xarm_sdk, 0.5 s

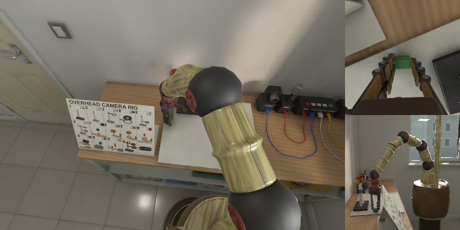R 486 411 871, 0 0 -100, 100 -9 0, 35. Camera 41 222 1729, 48 18 -86, 36 -93 0
arm.set_servo_cartesian([485.6, 410.8, 870.6, 179.9, 0.2, 84.9])
arm.set_gripper_position(225)

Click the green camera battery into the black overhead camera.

arm.set_servo_cartesian([489.7, 400.9, 927.8, 179.8, 0.2, 85.4])
arm.set_gripper_position(145)
